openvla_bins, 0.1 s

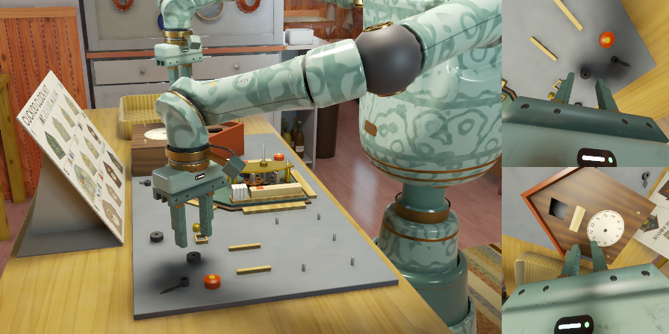R -172 -181 1291, 0 93 36, -69 27 -68, 21. L -92 108 853, 1 93 37, -71 26 -65, 41. Base. Camera 475, -1 -93 -36

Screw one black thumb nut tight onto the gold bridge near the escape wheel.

128 128 128 128 128 128 50 128 129 128 128 128 128 94 128 128 128
